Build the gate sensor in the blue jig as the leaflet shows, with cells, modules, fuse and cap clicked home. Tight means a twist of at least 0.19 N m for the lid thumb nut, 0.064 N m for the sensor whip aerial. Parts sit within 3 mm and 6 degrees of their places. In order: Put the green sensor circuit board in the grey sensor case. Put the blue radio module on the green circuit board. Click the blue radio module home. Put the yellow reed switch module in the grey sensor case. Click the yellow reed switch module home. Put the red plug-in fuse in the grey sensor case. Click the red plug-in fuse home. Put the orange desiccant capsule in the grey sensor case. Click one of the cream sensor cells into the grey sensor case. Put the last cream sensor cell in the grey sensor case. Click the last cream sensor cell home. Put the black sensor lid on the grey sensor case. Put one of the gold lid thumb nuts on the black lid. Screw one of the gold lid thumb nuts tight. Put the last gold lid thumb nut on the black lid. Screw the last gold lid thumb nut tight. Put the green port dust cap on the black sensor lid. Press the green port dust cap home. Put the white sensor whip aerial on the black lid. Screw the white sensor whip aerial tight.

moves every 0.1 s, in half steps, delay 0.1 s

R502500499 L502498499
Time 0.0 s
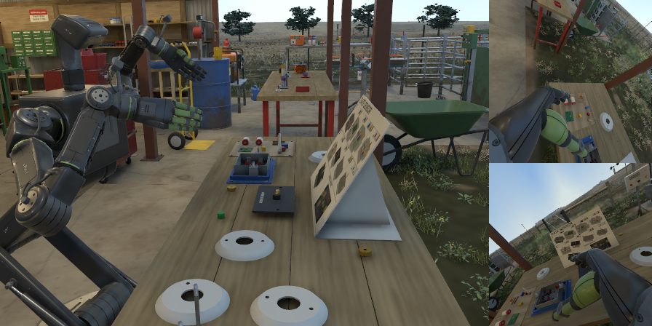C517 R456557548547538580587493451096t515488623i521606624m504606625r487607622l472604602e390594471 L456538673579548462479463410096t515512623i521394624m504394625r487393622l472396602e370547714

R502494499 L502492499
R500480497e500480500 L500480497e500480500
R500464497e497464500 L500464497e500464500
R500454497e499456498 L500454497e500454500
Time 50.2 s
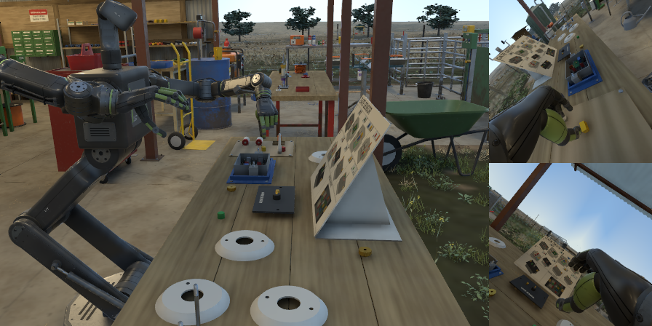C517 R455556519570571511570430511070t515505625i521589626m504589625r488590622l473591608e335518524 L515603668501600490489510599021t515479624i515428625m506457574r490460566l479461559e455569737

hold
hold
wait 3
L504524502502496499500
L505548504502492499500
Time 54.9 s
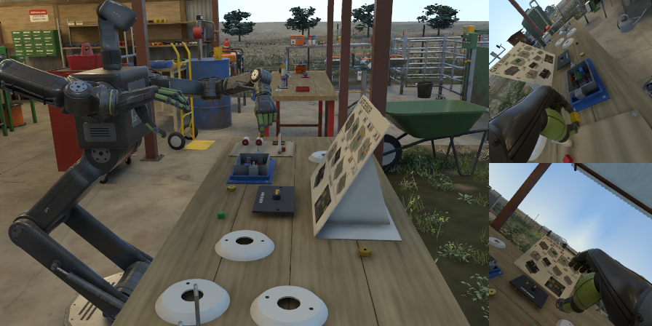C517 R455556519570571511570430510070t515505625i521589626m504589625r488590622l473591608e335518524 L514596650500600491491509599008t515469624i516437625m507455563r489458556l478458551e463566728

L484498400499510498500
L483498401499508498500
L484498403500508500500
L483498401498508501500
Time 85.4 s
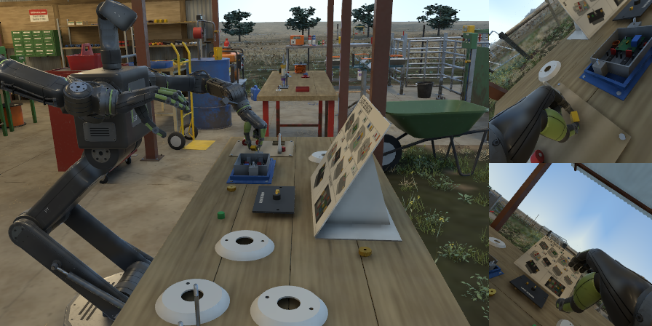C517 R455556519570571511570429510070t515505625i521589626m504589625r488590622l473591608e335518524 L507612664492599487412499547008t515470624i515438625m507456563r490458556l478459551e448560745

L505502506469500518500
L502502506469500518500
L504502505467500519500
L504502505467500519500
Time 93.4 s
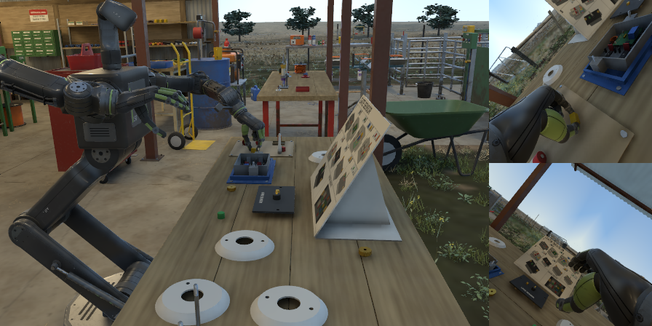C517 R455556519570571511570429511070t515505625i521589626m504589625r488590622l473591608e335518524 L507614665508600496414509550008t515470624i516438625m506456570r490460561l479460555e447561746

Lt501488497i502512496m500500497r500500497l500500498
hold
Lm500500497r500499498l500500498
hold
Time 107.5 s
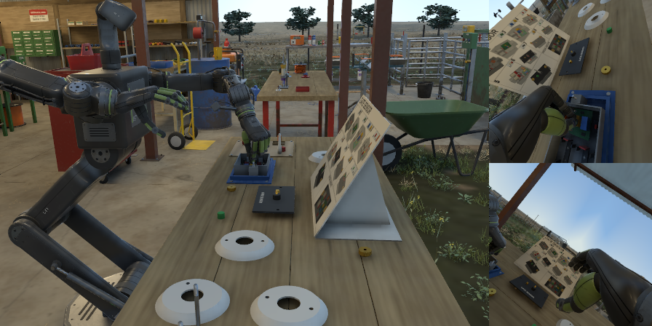C517 R455556519570571511570429510070t515505625i521589626m504589625r488590622l473591608e335518524 L506606599498600502445497583000t514460624i517450625m506457571r490460563l479461556e479553692

L501538509t501491498i501506498m500500497r500500497l500500498
Lt501492498i501505498r500499498l500499499
Lm500499500r500499499
Lt501495499i500502499m500500502r500499502l500500502
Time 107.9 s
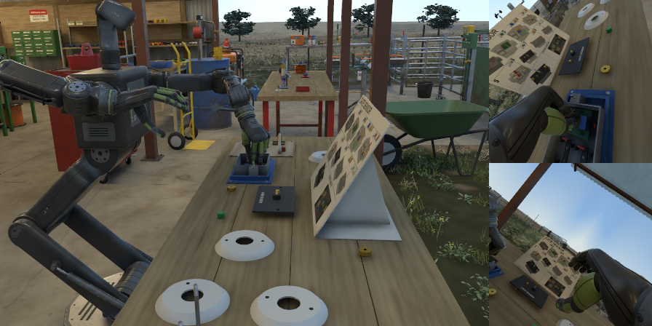C517 R454556519570571511570429511070t515505625i521589626m504589625r488590622l473591608e335519524 L506607599499600502445498583000t514460624i517451625m506457567r490460560l479460554e479553692

Lt501496500i500501500m500500504r500500503l500501503
Lm500500504r500501504l500501504
Lt501498500i500499501m500500504
L501528509t501495498i500503499
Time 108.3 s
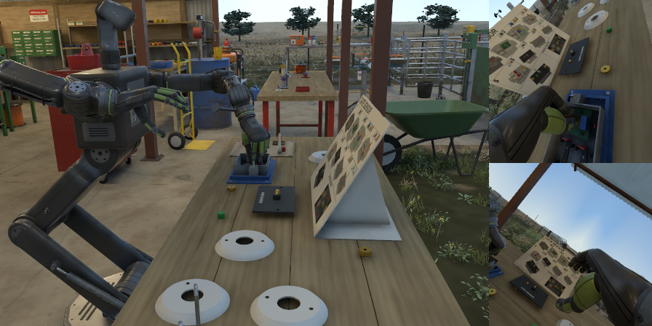C517 R454556519570571511570429510070t515505625i521589626m504589625r488590622l473591608e335519524 L506607599498600502445497583000t514459625i517450625m506456570r491459562l479460556e479553692

L501494509t501500499i500498500r499500502l500500501
L503454510t501510500i499489501m500500501l500500501
L510418520497500500500t501516500i498482501m500500501r500500502l500500501
L514416537i498479501m500500501r500500501e493460532
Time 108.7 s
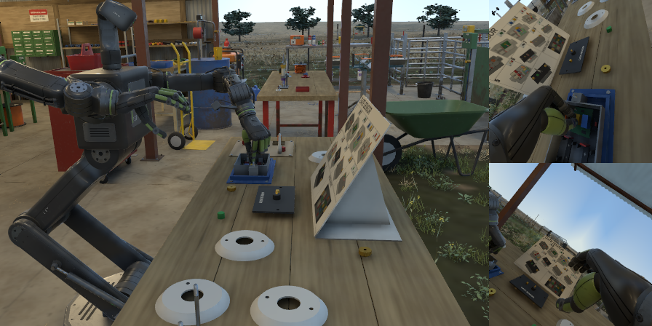C517 R455556519570571511570430510070t515505625i521589626m504589625r488590622l473591608e335518524 L506601600497600503445496583000t515464625i517446626m506457573r490460565l478460559e479549694

L527446564496502501500i499488498e489478553
L538478586492502503500e483502572
L544496599492500506500
L544498599491500504500
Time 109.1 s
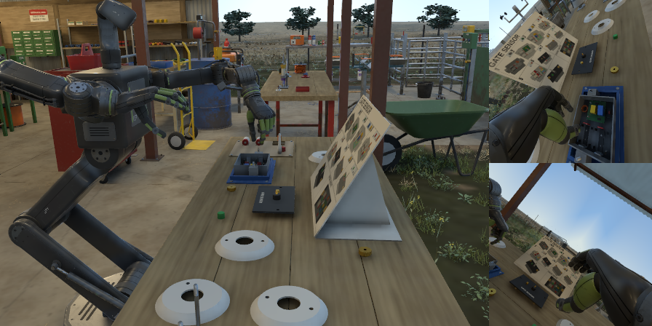C517 R455556519570571511570429510070t515505625i521589626m504589625r488590622l473591608e335518524 L511592612497600500445499584017t515475625i515430626m506456574r490460566l478460559e476547704

L544498599492502503500
L543500597492502503500
L543500597492500503500
L544500599492500503500e474512546
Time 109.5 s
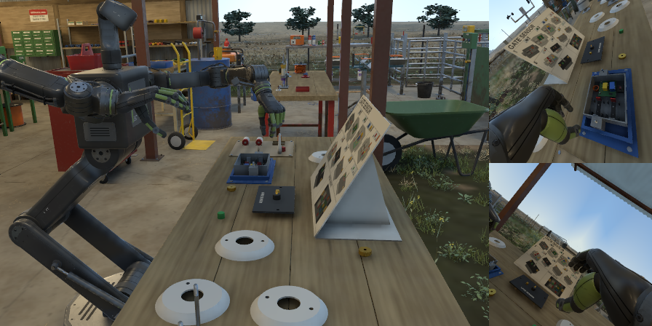C517 R455556519570571511570430510070t515505625i521589626m504589625r488590622l473591608e335518524 L520591633494600493446503584017t515476625i515430625m506456574r490460566l478460559e470552719

L544500599494502505500e477508536
L543502597494502505500e478510531
L540512589492502503500
L535526579492500503500
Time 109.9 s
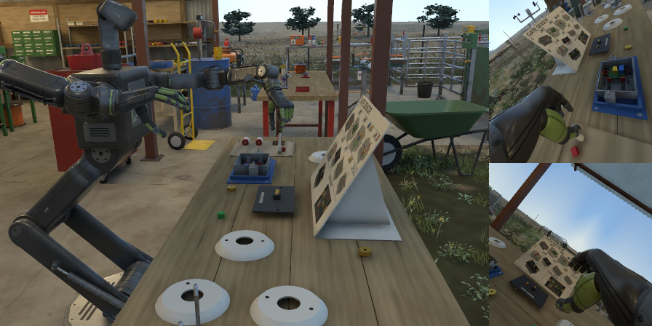C517 R455556519570571511570430511070t515505625i521589626m504589625r488590622l473591608e335518524 L529592654491599487446506584017t515476625i515430625m506456574r490460566l478460559e465555728

L520552548
L508564519498500501500
L501544502
L500514500
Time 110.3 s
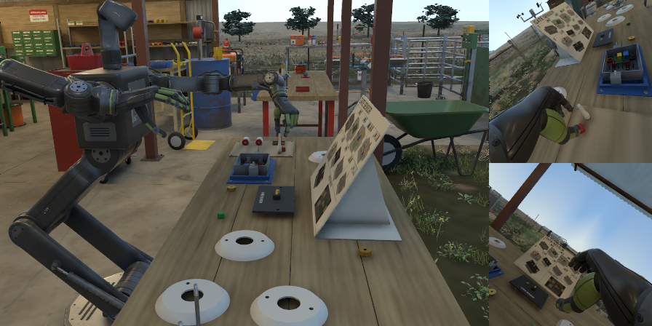C517 R455556519570571511570430511070t515505625i521589626m504589625r488590622l473591608e335518524 L534602665490598484446508584017t515476625i515430625m506456574r490460566l478460559e463561730

L500500500
hold
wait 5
L499498498
hold
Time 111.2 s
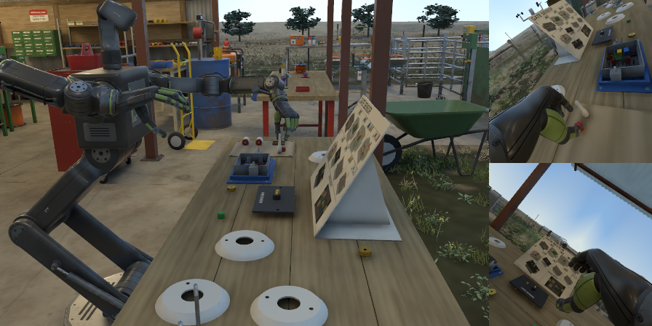C517 R455556519570571511570430511070t515505625i521589626m504589625r488590622l473591608e335518524 L534603665490598484446508584017t515476625i515430625m506456574r490460566l478460559e463562730

hold
hold
L502510503498488501500
L505522506497476500500
L506532508499476498500
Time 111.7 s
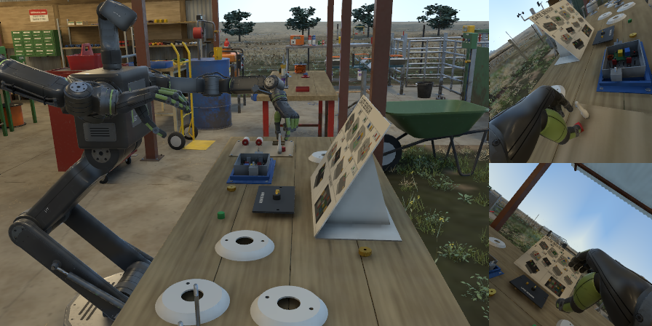C517 R455556519570571511570430510070t515505625i521589626m504589625r488590622l473591608e335518524 L534604665490598483443508582017t515476625i515430625m506456574r490460566l478460559e463562730

L505534506500482500500
L501534502500490500500e495506504
L500530500e498504501
L500516500
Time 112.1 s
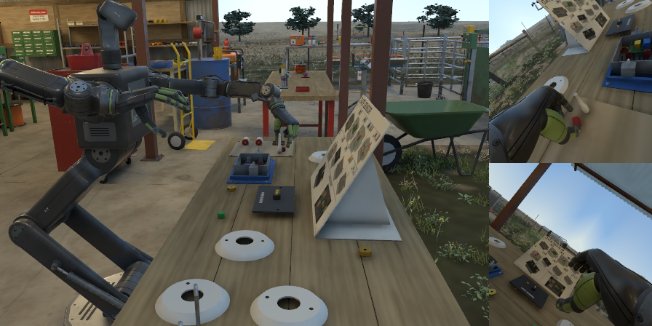C517 R455556519570571511570430510070t515505625i521589626m504589625r488590622l473591608e335518524 L535612666493598482433509573017t515476625i515430625m506456574r490460566l478460559e460564732

hold
hold
hold
hold
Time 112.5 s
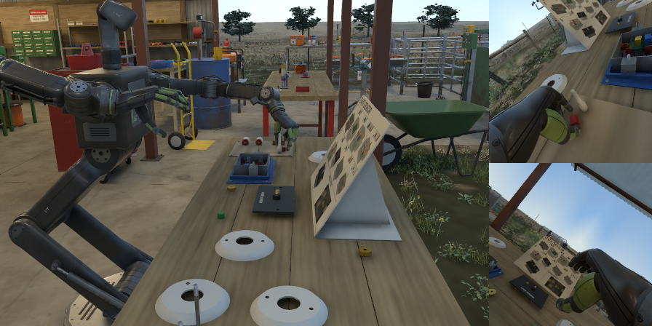C517 R455556519570571511570430511070t515505625i521589626m504589625r488590622l473591608e335518524 L535614666493598482433509573017t515476625i515430625m506456574r490460566l478460559e460564732

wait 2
L500500503500508500500t500493500i500504500
L501500504500514500500
Lt500493500i500504500
L500500500500504500500t500494500i500505500
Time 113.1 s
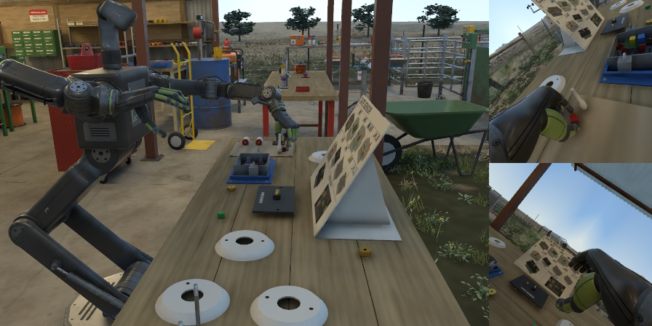C517 R455556519570571511570430511070t515505625i521589626m504589625r488590622l473591608e335518524 L535614667492598482437509577009t515469625i515434625m506457574r490460566l478460559e461565731

Lt500495500
Lt500495500i500505500
Lt500497499i500502499
Lt500493497i501507498m500500499r500500499l501500499
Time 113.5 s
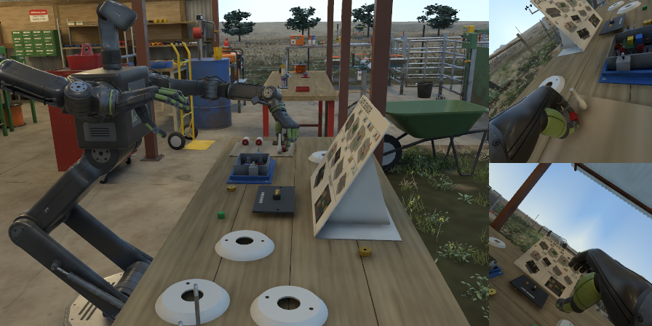C517 R455556519570571511570430511070t515505625i521589626m504589625r488590622l473591608e335518524 L535614667492598482438509578005t515466625i515436626m506457574r490460566l478460559e461565731

Lt501488495i502512496m500500497r500500497l501500497
Lt501487495i502513496
Lt501488496m500500497r500500497
Lm500500497r500500497l500500498
Lm500500497l500500498
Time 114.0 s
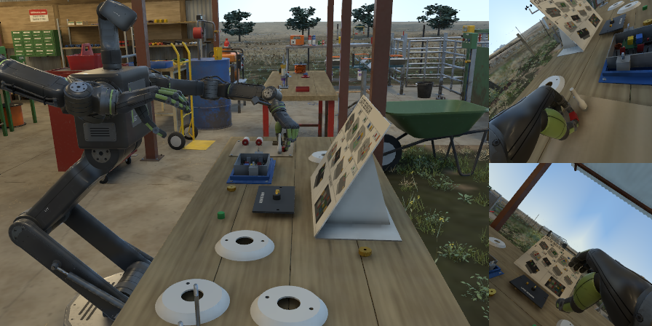C517 R455556519570571511570430511070t515505625i521589626m504589625r488590622l473591608e335518524 L535614667492598482438509578003t515465624i515437625m507456571r490460562l479460556e461565731

Lm500500497r500500497l500499498
hold
Lm500500497r500499497l500499498
hold
L498496501
L498480501m500500497r500499498l500499498
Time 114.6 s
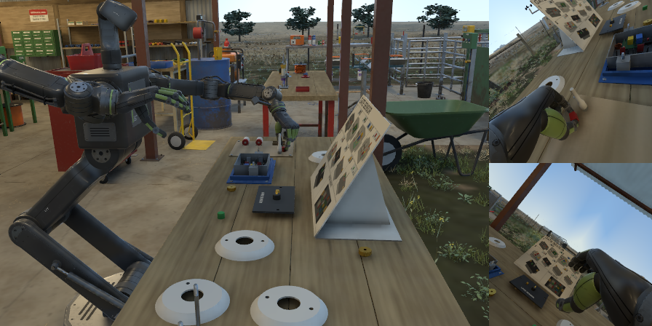C517 R455556519570571511570430511070t515505625i521589626m504589625r488590622l473591608e335518524 L535614667492598482438509578003t515465624i515437625m507456566r490459558l478459553e461565731

L501460502
L501430502
L498410497m500499499r499498499
L485412476501508502500
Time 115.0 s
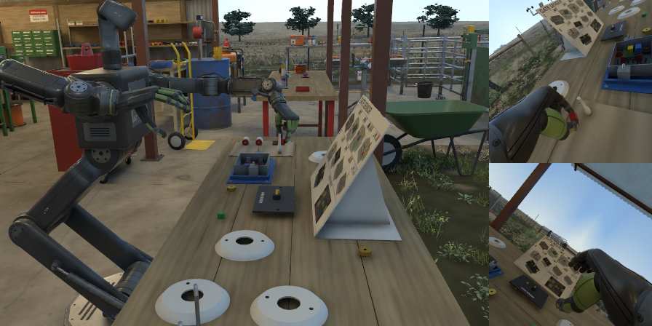C517 R455556519570571511570430511070t515505625i521589626m504589625r488590622l473591608e335518524 L535603667492598482438509578003t515465624i515437625m507456563r490458556l478458551e461562732

L470430452501518502500e514470485
L456460428500526500500e516478481
L447484413500530500500
L442498406500532500500
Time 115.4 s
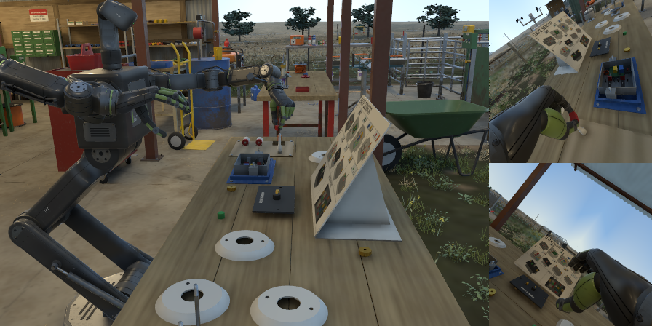C517 R455556519570571511570430511070t515505625i521589626m504589625r488590622l473591608e335519524 L528591655489598484449509586004t515465624i515437625m507455562r490457556l478458551e464556729

L442498406498532501500
L442500406498532501500
L442498406498532501500e528502447
L440498407498532501500e528500443
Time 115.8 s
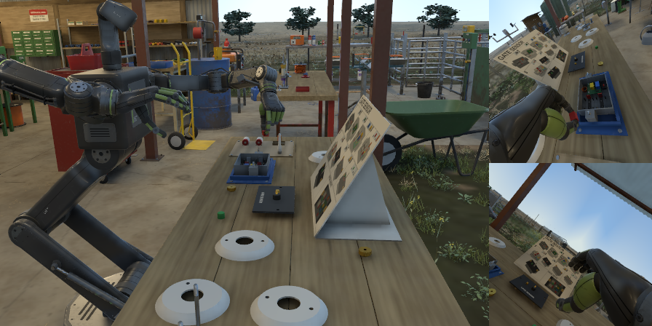C517 R455556519570571511570430510070t515505625i521589626m504589625r488590622l473591608e335518524 L514591631485598487474509596004t515465624i515437625m507455562r490457556l478458551e471557717

L441498409500532500500e525502440
L443500408500532500500e525498432
L444502409498530501500
L450512420498528501500
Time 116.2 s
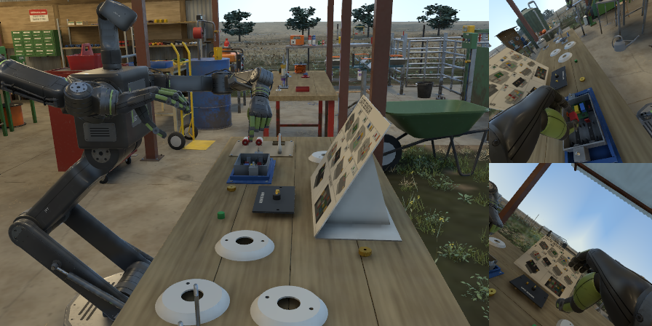C517 R455556519570571511570430510070t515505625i521589626m504589625r488590622l473591608e335518524 L502591611482598491498509600004t515465624i515437625m507455562r490457556l478458551e477557703

L459528436498524501500
L476542463500516500500
L491550487500508500500
L499554498497506500500
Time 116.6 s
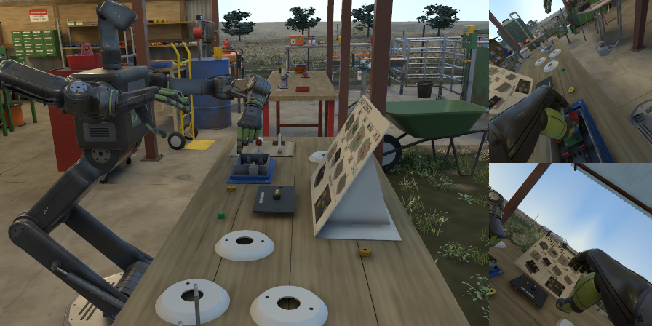C517 R455556519570571511570430510070t515505625i521589626m504589625r488590622l473591608e335518524 L496598601481598494510508599004t515465624i515437625m507455562r490457556l478458551e478560694

L500550500
L500530500500502500500
L500510503
hold
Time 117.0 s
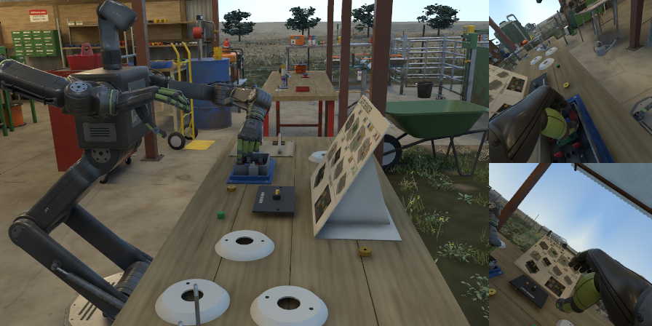C517 R455556519570571511570430510070t515505625i521589626m504589625r488590622l473591608e335518524 L496607601480598494513509599004t515465624i515437625m507455562r490457556l478458551e478566693

L500498503
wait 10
L500498503
hold
hold
L501498502
hold
Lt501490497i502511496
L500504503500498500500t500492498i501509497
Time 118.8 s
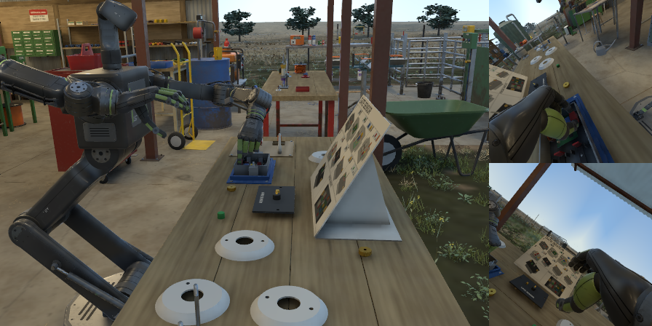C517 R455556519570571511570430510070t515505625i521589626m504589625r488590622l473591608e335518524 L496607601480598494513509599004t515465624i515437625m507455562r490457556l478458551e478566693

L500508503500496500500t500494499i501508498
L500510503t501494499i501506499m500500501r500500501
L498508501t501495499i501505499m500500502l501501501e500498503
Lr500501502l501501502
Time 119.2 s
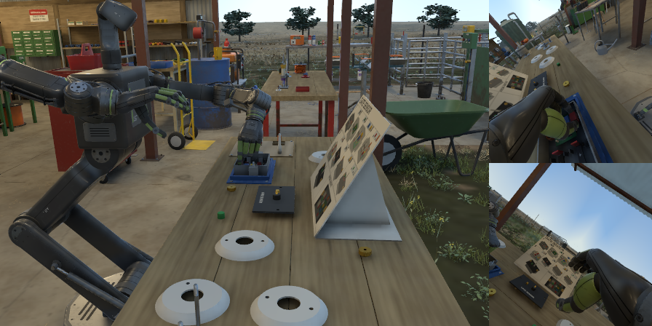C517 R455556519570571511570430510070t515505625i521589626m504589625r488590622l473591608e335518524 L496609601480598494511509599005t515466625i515437625m507455563r490457556l478458551e477567694

Li500505499m500500502r500501502
L500498503t500496499i500504499m500501502r500501502l500500502
Lm500501503
Lr500500501l500501501
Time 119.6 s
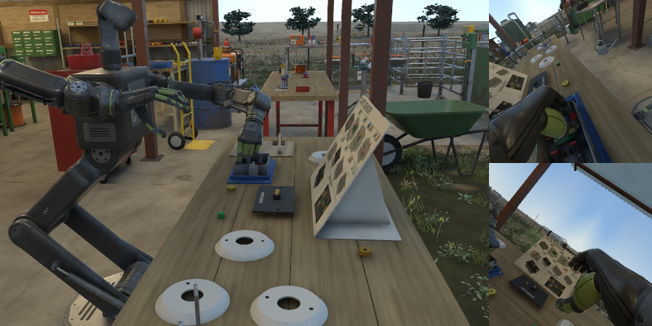C517 R455556519570571511570430510070t515505625i521589626m504589625r488590622l473591608e335518524 L496609601480598494511509599005t515466625i515437625m507456566r490458559l478459553e477567694

Lr500500501l501501501
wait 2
Lm499500501r500500501
L501500502l500500501
hold
L498500501
hold
